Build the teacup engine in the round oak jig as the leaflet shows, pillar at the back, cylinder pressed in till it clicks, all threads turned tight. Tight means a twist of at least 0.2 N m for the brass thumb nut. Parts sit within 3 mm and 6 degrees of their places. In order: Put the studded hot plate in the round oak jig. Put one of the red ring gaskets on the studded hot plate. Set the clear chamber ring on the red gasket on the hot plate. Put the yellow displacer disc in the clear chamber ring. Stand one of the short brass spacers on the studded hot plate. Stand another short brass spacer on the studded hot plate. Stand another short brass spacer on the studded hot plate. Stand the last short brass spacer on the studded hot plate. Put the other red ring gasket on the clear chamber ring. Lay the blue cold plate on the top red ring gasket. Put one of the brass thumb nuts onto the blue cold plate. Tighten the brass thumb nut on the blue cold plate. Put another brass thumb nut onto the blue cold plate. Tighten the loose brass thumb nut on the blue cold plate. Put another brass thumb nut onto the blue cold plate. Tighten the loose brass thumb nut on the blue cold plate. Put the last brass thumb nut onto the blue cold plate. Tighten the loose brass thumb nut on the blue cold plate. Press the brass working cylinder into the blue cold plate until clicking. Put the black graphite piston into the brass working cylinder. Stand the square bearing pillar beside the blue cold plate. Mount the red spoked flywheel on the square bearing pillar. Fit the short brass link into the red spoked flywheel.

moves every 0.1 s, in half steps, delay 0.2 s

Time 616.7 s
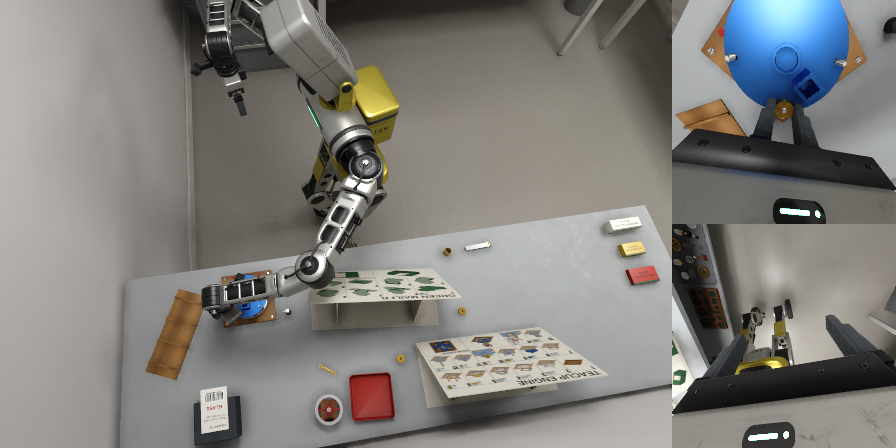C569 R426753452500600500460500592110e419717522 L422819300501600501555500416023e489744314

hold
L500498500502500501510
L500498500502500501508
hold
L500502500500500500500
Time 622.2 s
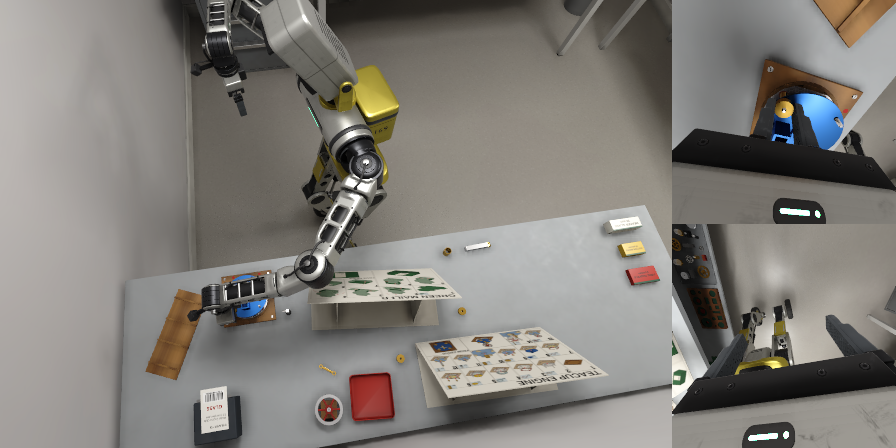C569 R426753452500600500460500592110e419717522 L422819300501600500497500600024e489743314

L500498500503606502500
L500498500502606501500e496498499
L500498500500606500500
L500498500500606500500
L500498500500606500500
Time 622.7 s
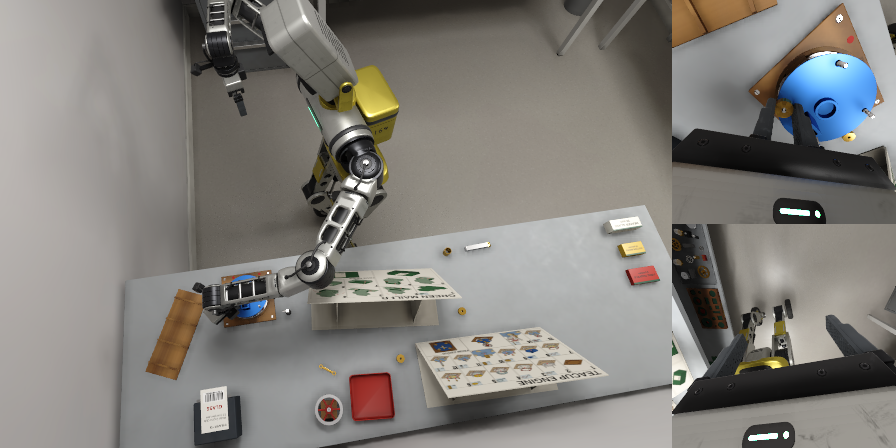C569 R426753452500600500460500592110e419717522 L422819300500600501583499556024e489743313

L500498500502606501500e497496500
L500498500502606501500
L500498500502606501500
L500498500500606503500
L500498500500606503500
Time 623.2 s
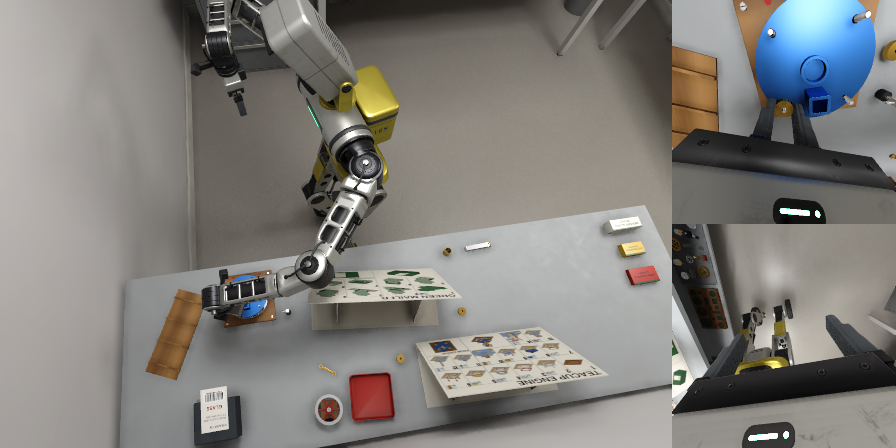C569 R426753452500600500460500592110e419717522 L422819300501600501591500460024e489744313

L500498500500598503500e504496498
L500498500502560501500
L500498500502522501500
hold
hold
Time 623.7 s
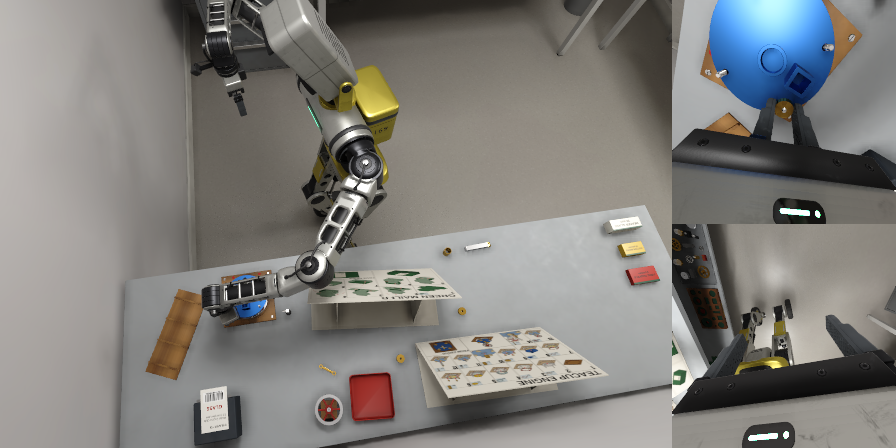C569 R426753452500600500460500592110e419717522 L422819300501600501546500411024e489744313

L500498500502498501510
L500498500502498501507
L500500500500492500500
L500502500500456500500
L500502503500416500500
